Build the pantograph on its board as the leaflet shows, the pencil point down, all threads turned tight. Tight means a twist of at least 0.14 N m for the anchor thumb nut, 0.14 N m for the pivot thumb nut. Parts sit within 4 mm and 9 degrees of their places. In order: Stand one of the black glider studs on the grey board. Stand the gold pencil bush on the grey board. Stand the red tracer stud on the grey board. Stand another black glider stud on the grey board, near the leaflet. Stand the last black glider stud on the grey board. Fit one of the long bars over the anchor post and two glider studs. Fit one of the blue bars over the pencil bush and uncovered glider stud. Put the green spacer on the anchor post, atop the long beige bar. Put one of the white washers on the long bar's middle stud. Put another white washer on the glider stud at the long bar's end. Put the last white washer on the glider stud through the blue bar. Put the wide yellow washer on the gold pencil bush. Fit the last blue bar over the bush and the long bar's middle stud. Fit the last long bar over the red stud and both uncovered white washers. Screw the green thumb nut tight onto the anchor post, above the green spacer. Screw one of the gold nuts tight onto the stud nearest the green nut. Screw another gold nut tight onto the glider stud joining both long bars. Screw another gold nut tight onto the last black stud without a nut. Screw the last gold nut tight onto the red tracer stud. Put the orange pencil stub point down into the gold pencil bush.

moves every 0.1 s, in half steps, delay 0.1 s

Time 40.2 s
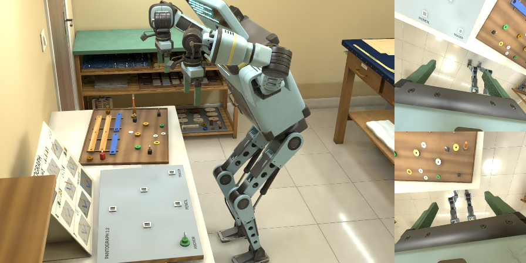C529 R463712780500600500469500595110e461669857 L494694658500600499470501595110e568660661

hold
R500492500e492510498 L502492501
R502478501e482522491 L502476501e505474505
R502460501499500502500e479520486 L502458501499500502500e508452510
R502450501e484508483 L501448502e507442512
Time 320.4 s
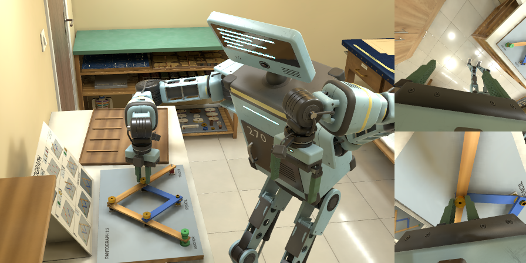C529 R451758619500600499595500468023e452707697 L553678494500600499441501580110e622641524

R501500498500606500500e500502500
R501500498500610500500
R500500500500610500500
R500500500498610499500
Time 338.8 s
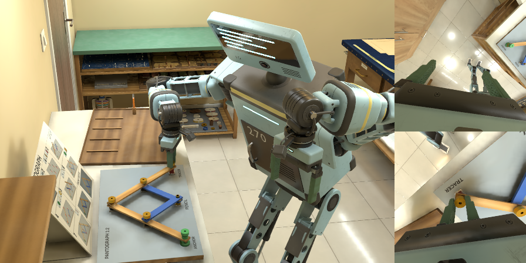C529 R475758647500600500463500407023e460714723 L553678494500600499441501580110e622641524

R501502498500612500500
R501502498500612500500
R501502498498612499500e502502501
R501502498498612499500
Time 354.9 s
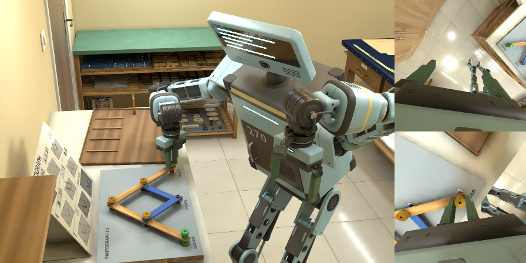C529 R475759647501600499568500573023e462720722 L553678494500600499441501580110e622641524

hold
R498500499500500500510
hold
hold
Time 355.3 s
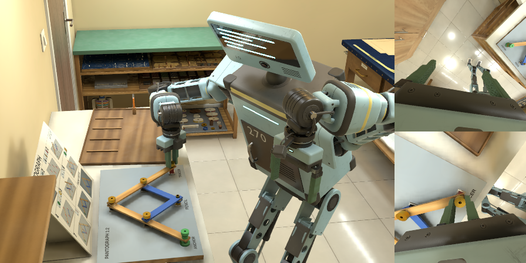C529 R475759647500600499568500573023e462720722 L553678494500600499441501580110e622641524

hold
R500500500500492500500
R502500501500456500500
R500500500500418500500
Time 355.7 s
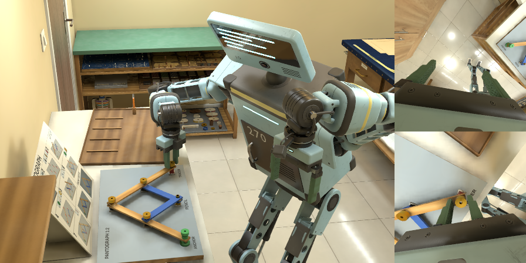C529 R475759647500600499567500575033e462720722 L553678494500600499441501580110e622641524

R500500500500398500500
R500500500500396500500
R500500500500396500500
R500500500500394500500
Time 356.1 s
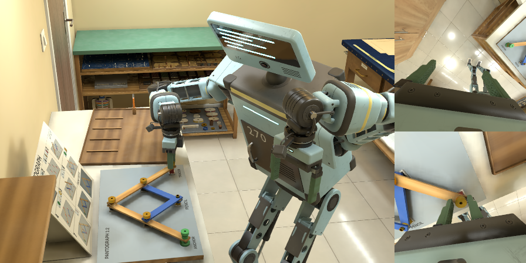C529 R475759647500600499504501600033e462719722 L553678494500600499441501580110e622641524

R500500500500394500500
R500500500500396500500e496486501
R500500500500396500500
R500500500500396500500
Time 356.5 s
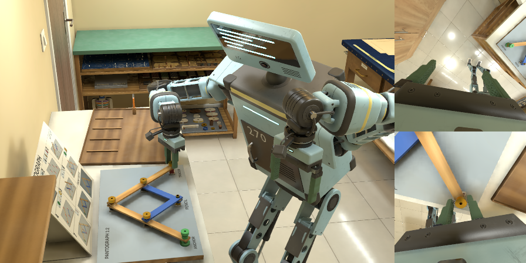C529 R475759647500600499432501573033e461717723 L553678494500600499441501580110e622641524

R500500500500396500500
R500500500500394500500
R500500500500394500500
R500500500500396500500
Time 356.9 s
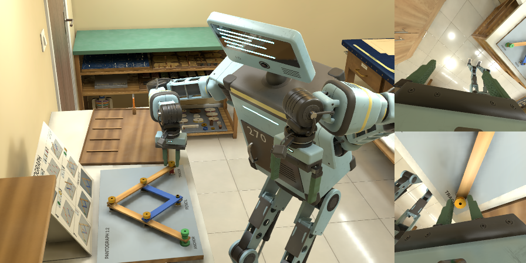C529 R475759647501600499400501504033e461716723 L553678494500600499441501580110e622641524

R500500500500396500500
R500500500500396500500
R500498500499396502500e498488501
R500498500499394502500
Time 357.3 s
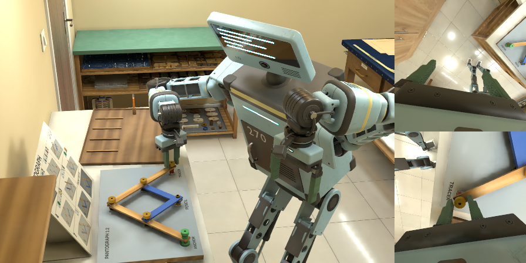C529 R475759647501600499427500432033e461715723 L553678494500600499441501580110e622641524

R500500500500394500500
R500502500500402500500
R500500500500440500500
R499500502500478500500
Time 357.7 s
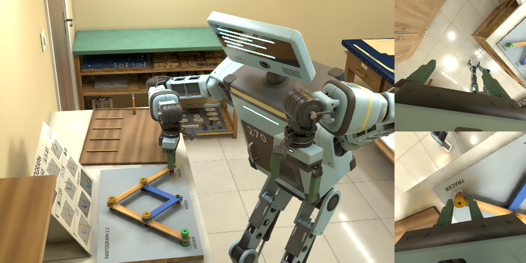C529 R475759647500600499495499400033e460714723 L553678494500600499441501580110e622641524

hold
R500500500
R500500500500502500482
hold
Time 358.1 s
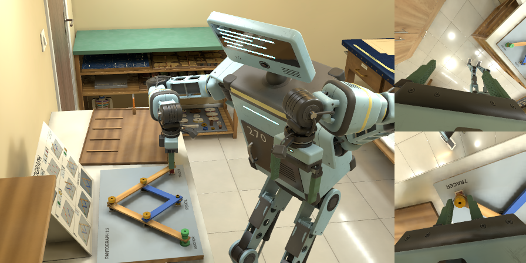C529 R475759647500600499504499400033e460713723 L553678494500600499441501580110e622641524

R500500500
hold
R500500500500506500500
R500500500500542500500
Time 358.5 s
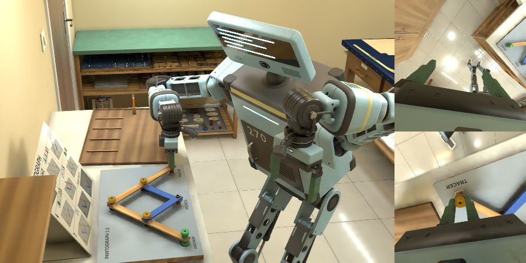C529 R475759647500600499504499400023e460713723 L553678494500600499441501580110e622641524

R500500500500582500500
R500500500500600500500
R500500500500602500500e501502498
R501500498500602500500
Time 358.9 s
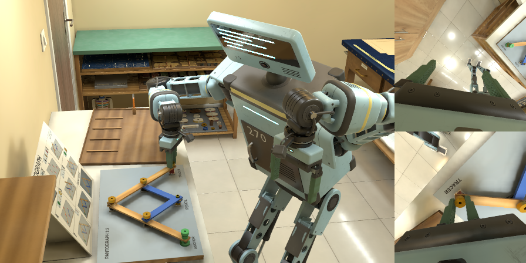C529 R475759647500600499455499411023e461714723 L553678494500600499441501580110e622641524

R501500498500602500500
R501500498498604499500
R501500498498604499500
R501500498498602499500e500500500
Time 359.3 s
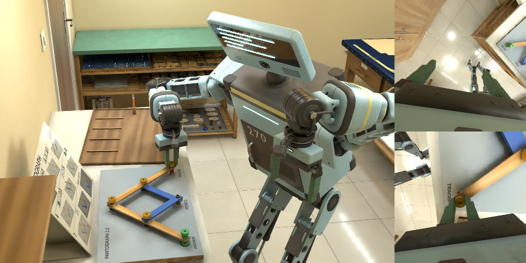C529 R475759647500600500406500467023e461716723 L553678494500600499441501580110e622641524

R501500498498602499500
R501500498498604499500
R501500498498604499500
R501500496498602499500
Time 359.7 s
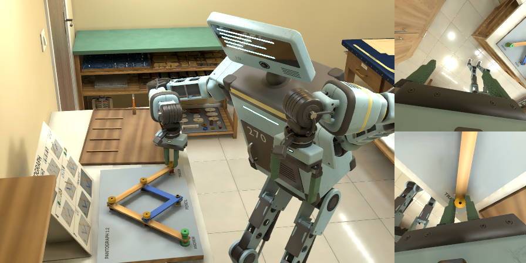C529 R475759647500600500406500533023e461716723 L553678494500600499441501580110e622641524

R501500496498602499500
R501500496498604499500
R499500498498598499500
R499500498498562499500
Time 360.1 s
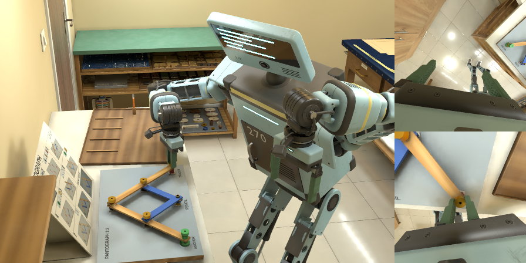C529 R475759647500600500464500593023e461718722 L553678494500600499441501580110e622641524

hold
R502500499500506500500
hold
hold
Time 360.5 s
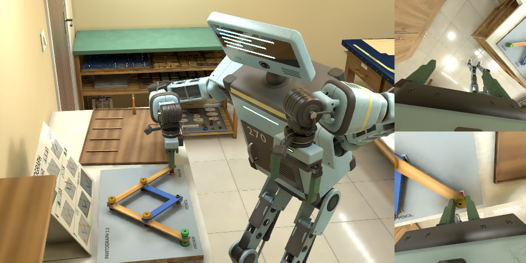C529 R475759647500600500490500599024e462719722 L553678494500600499441501580110e622641524

R501500498498502499510
hold
hold
hold
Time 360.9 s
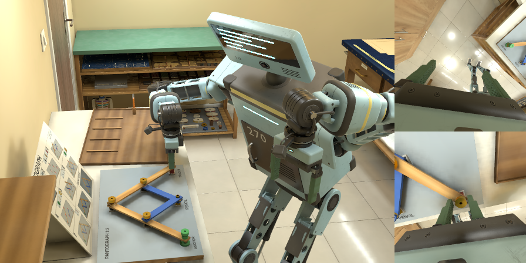C529 R475759647500600499490501600034e462719722 L553678494500600499441501580110e622641524

hold
hold
R499478502e495484497
R497452505502500501484
R482432522
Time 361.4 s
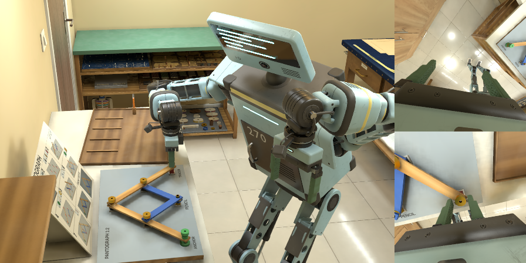C529 R475757647501600499491501600034e461718722 L553678494500600499441501580110e622641524

R467430545
R450454578
R443484605
R446498618500498500500
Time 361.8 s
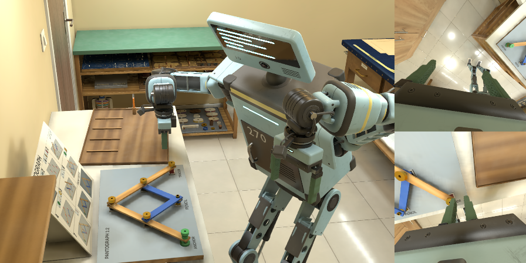C529 R467744660500600500491500600018e464708732 L553678494500600499441501580110e622641524

R451500622
R455498621500498500500
R457498623e601404564
R456500625e591424545
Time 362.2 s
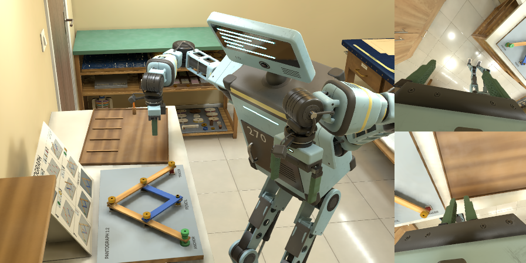C529 R456744686500600499489501599018e484686755 L553678494500600499441501580110e622641524

R458500626e581442532
R461500624500498500500e567456520
R461500624e554470514
R461500622502498501500e541480511
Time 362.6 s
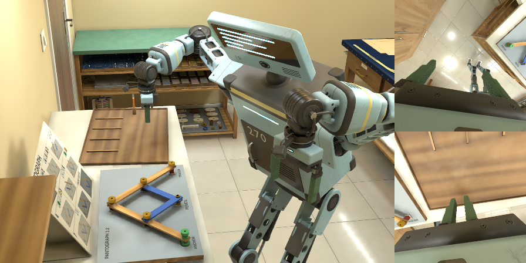C529 R447744713501600499489501599018e502673763 L553678494500600499441501580110e622641524

R461500624502498501500e529488508
R463502625e519498505
R461500624500498500500
R461500624
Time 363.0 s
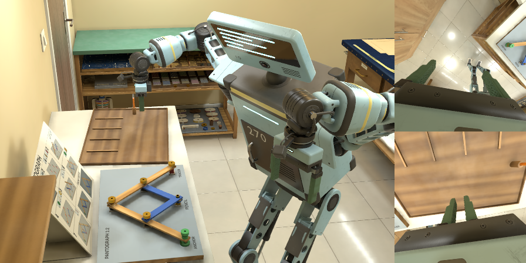C529 R438745740501600499488501599018e509670765 L553678494500600499441501580110e622641524

R461500622502498501500
R462500618502498501500
R464502612
R468506597
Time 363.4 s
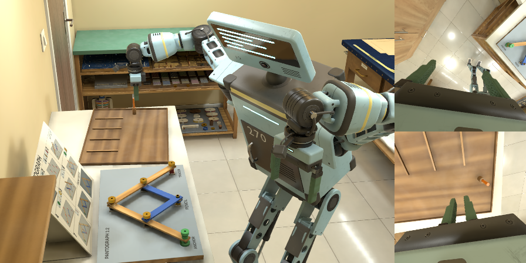C529 R430744767500600499487501599018e507673765 L553678494500600499441501580110e622641524

R476512576
R483520547502498501500
R490524520
R495518505
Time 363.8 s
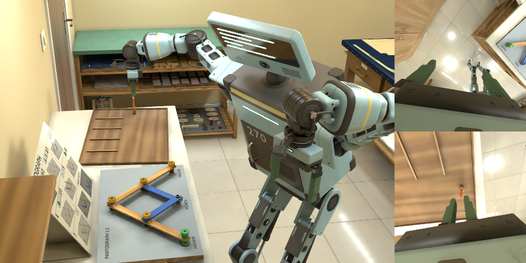C529 R425748781500600499486501599018e500678763 L553678494500600499441501580110e622641524

hold
hold
hold
R500518500
R500534500
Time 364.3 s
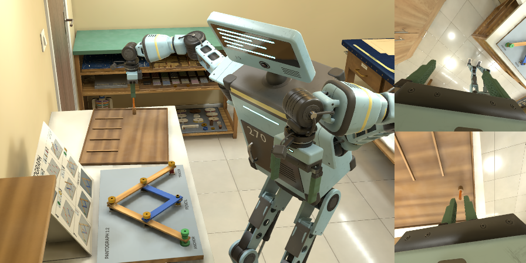C529 R425749782500600499486501599018e499679763 L553678494500600499441501580110e622641524

R501542498
R500538500
R500530500
R500518500
